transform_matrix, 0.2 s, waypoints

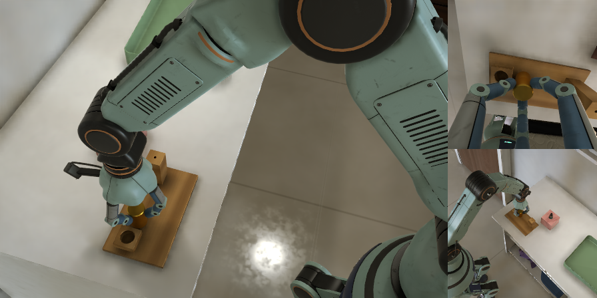R 436 178 56, -1 0 -100, 1 -100 0, 29, tips 0 -21 147, 20 12 147, -20 12 147. Base. Camera 120 394 733, 32 -51 -80, -81 -59 5
matrix: 1.000 0.008 -0.005 0.436 0.008 -1.000 0.003 0.178 -0.005 -0.003 -1.000 0.056; gripper: 0.029; thumb: 0.000 -0.021 0.147; index: 0.020 0.012 0.147; middle: -0.020 0.012 0.147
base: 0.000 0.000 0.000

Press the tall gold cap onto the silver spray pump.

matrix: 1.000 0.008 -0.005 0.442 0.008 -1.000 0.003 0.169 -0.005 -0.003 -1.000 0.096; gripper: 0.011; thumb: 0.000 -0.002 0.136; index: -0.008 -0.004 0.130; middle: 0.008 -0.005 0.129
